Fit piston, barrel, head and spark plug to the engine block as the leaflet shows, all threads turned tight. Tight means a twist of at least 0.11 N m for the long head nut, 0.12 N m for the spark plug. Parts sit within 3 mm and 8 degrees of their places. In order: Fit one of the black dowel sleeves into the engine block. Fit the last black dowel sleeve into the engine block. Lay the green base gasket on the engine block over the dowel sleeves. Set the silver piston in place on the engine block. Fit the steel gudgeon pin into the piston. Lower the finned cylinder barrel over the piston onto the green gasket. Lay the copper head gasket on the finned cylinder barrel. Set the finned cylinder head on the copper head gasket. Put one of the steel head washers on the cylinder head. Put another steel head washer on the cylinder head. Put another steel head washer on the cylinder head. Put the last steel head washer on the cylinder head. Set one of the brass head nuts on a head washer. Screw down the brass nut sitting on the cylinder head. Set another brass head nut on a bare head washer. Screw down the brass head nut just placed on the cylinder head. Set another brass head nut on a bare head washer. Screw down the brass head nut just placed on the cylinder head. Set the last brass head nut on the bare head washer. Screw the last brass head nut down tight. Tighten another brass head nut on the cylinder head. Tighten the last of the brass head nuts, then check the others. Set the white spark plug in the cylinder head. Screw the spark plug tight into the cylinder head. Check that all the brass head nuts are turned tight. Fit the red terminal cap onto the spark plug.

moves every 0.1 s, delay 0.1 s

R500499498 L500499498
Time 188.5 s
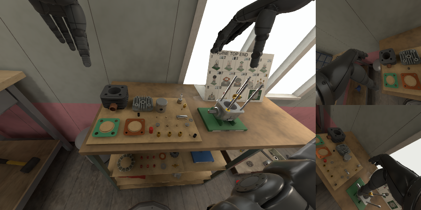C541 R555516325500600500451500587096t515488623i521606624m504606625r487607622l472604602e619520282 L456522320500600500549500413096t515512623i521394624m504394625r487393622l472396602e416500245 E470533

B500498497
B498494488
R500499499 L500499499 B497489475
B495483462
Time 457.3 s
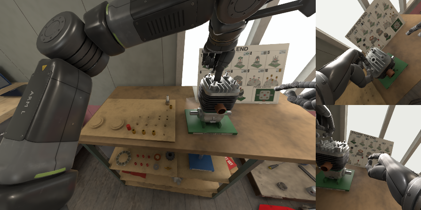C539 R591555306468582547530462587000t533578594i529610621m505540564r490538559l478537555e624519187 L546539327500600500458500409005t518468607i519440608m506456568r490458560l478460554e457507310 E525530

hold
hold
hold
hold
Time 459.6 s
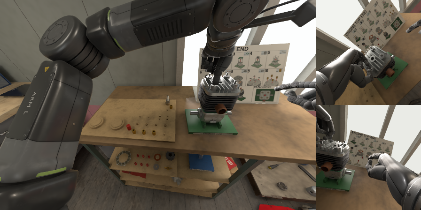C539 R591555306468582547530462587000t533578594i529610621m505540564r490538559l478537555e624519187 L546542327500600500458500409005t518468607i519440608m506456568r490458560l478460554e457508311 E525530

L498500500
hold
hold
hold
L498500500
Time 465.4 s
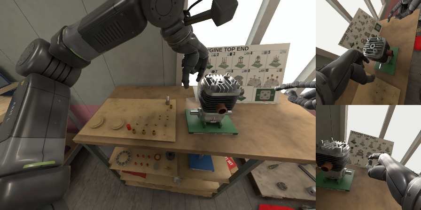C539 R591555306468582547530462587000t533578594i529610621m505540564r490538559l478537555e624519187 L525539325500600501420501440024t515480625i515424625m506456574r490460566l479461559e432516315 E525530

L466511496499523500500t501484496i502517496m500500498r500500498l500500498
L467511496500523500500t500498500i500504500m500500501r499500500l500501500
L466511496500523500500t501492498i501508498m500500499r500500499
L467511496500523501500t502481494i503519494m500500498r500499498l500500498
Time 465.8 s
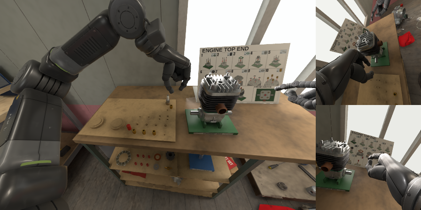C539 R591555306468582547530462587000t533578594i529610621m505540564r490538559l478537555e624519187 L512544323501600501405501469010t515471623i516435624m506457574r490460566l479461559e418527315 E525530

L467511496500522501500t500504501i499496501m500500501r500500501l500500501e474518492
L467512496500523500500t499510503m500500502e476517491
L467518496499523500500e476518490
L469527497499521500500
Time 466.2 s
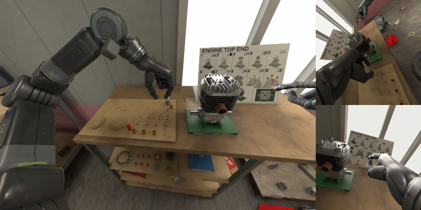C539 R592555306468582547530462587000t533578594i529610621m505540564r490538559l478537555e624519187 L497551322501600500400501504014t515473624i515433625m506456574r490460566l479461560e405537311 E525530

L477539497500516501500
L486548498500510501500
L494552499
L498551499500501500500
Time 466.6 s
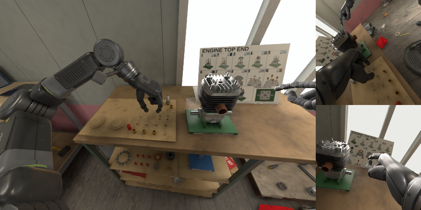C539 R592555306468582547530462587000t533578594i529610621m505540564r490538559l478537555e624519187 L491566321500600500402500519016t515475625i515432625m506456574r490460566l479461560e400544308 E525530

L499541499
L500529499
L500514499
L500505499
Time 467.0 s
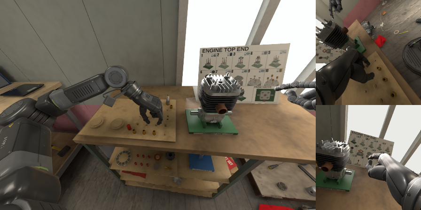C539 R592555306468582547530462587000t533578594i529610621m505540564r490538559l478537555e624519187 L491582321500600500402500519016t515475625i515432625m506456574r490460566l479461560e396551306 E525530

hold
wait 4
L501498499
hold
hold
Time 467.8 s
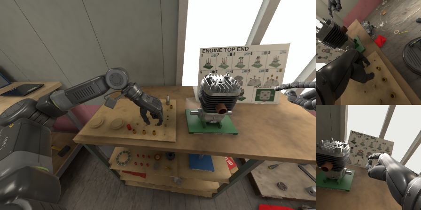C539 R592555306468582547530462587000t533578594i529610621m505540564r490538559l478537555e624519187 L491582321500600500402500519016t515475625i515432625m506456574r490460566l479461560e396551306 E525530

hold
L498506493500498500500
L497512488500497500500
L497517487500497500500e491500492
L499517491500497500500e495501495
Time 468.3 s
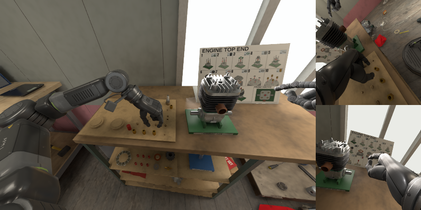C539 R592555306468582547530462587000t533578594i529610621m505540564r490538559l478537555e624519187 L490585319500600500402500517016t515475625i515432625m506456574r490460566l479461560e394551304 E525530

L500516496
L500515498
L499508499
L499503499
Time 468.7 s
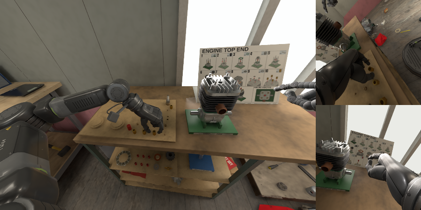C539 R592555306468582547530462587000t533578594i529610621m505540564r490538559l478537555e624519187 L490592317500600500401500515016t515475625i515432625m506456574r490460566l479461560e393553303 E525530

hold
hold
Lt500494500i500505500
hold
Lt500494500i500505500
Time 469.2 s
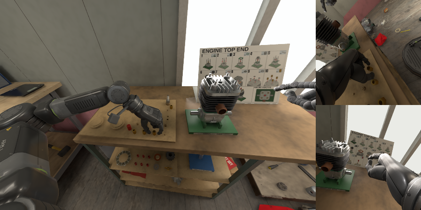C539 R592555306468582547530462587000t533578594i529610621m505540564r490538559l478537555e624519187 L490593317500600500401500515014t515474625i515432625m506456574r490460566l479461560e393553303 E525530

Lt500495500i500505500
Lt499495500i500505500
Lt500495500i501505500
Li500502500
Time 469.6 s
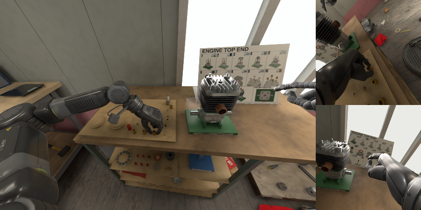C539 R592555306468582547530462587000t533578594i529610621m505540564r490538559l478537555e624519187 L490593317500600500401500515003t515466625i515439626m506456574r490460566l479461560e393553303 E525530

Lt501494498i501506498m500500499r500500499l500500499
Lt501489496i501511496m500500497r500500497l501500497
Lt501485494i502515494
Li502514495m500500497r500500497l501499497
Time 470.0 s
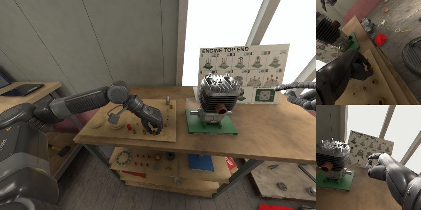C539 R592555306468582547530462587000t533578594i529610621m505540564r490538559l478537555e624519187 L490593317500600500401500515002t515465625i516441625m506456573r490460565l479461559e393553303 E525530

Lm500500497r500500497l501499497
Lt502485495m500500497r500500497
Lm500500497r500500497l500500498
hold
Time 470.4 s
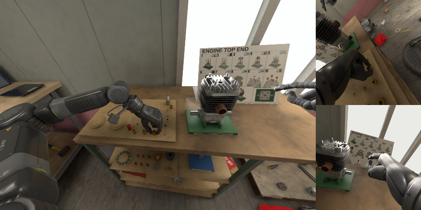C539 R592555306468582547530462587000t533578594i529610621m505540564r490538559l478537555e624519187 L490593317500600500401500515001t515465624i516441625m506456569r490460561l479460554e393553303 E525530

L500497499m500500497r500499497l500500498
L500488499
L501479499m500500497r500499498l500499498
L506475500500495499500
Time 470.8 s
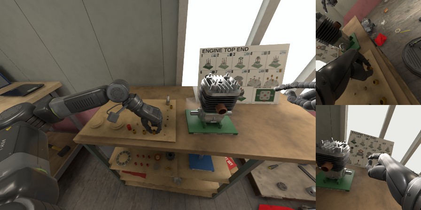C539 R592555306468582547530462587000t533578594i529610621m505540564r490538559l478537555e625519187 L490590317500600500401500515001t515465624i516441625m507456566r490459558l479460553e393552303 E525530

L511476500500490500500m500499497r500499499l500499499
L518475501500484500500
L523474502501480500500
L526472502501478500500r499499499l500499499e521482515
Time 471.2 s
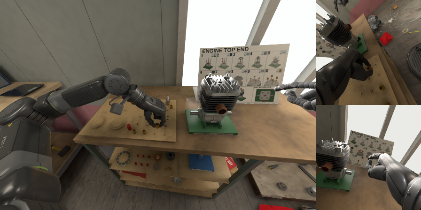C539 R592555306468582547530462587000t533578594i529610621m505540564r490538559l478537555e625519187 L496580318500600500400500499002t515465624i516441625m507455563r490458557l478459551e396549306 E525530

L526471502500477500500e524478515
L526471502500477500500
L527471502500476500500
L527471502500476500500
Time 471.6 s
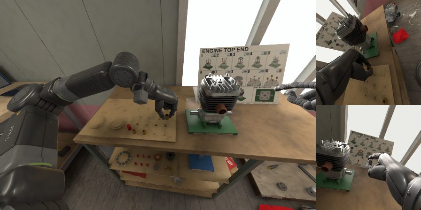C539 R592555306468582547530462587000t533578594i529610621m505540564r490538559l478537555e624519187 L508568319500600500407500464002t515465624i516441625m507455563r490458556l478458551e409539313 E525530

L527471502500476499500
L526471502500477499500
L526471502500477500500
L526471502500477500500e540468502
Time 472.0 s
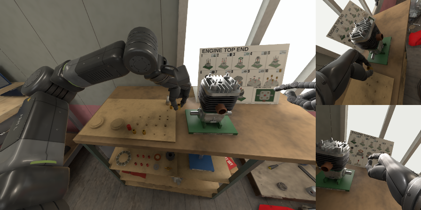C539 R592555306468582547530462587000t533578594i529610621m505540564r490538559l478537555e624519187 L518557321500600500423500436002t515465624i516441625m507455563r490458556l478458551e423529317 E525530

L526471502501477500500e541466498
L526471502501477500500
L526470502500477500500
L525471502500477500500
